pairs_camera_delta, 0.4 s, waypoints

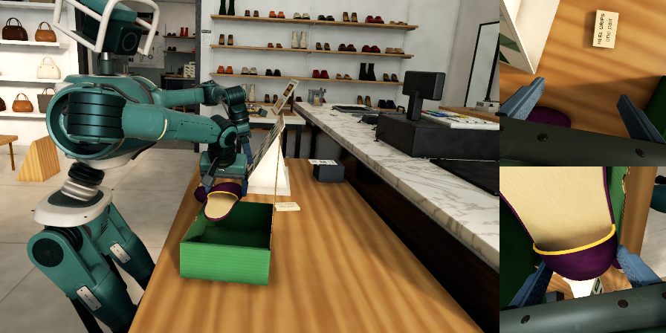R -63 61 1016, 2 67 74, -99 -8 9, 87. L -5 -34 1314, 21 94 28, 9 27 -96, 100. Base. Camera 484, 5 -96 -26

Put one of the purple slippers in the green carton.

R: position x=+40 y=+58 z=+11 rotation rx=+0.2 ry=-2.8 rz=-0.9 grip=-3 | L: position x=+0 y=+0 z=+0
